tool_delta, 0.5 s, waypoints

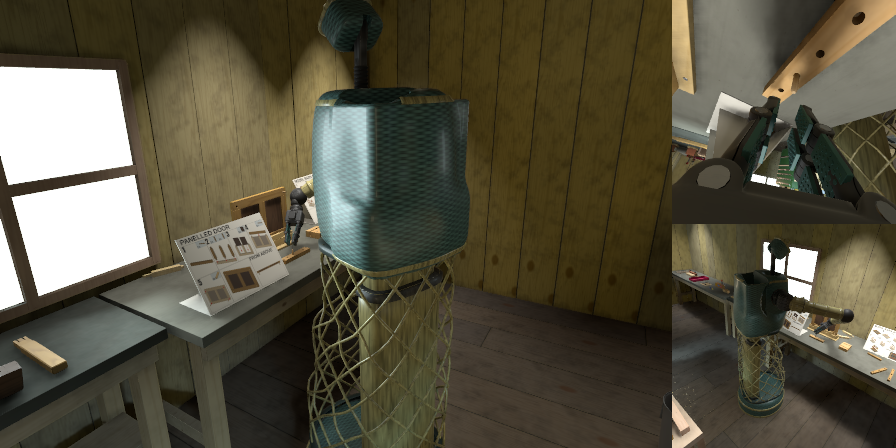R -236 644 1858, -15 77 -62, 97 0 -24, 22. Base. Camera 738, -1 29 96, 100 4 0

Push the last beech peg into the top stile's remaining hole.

R524502524500500500500
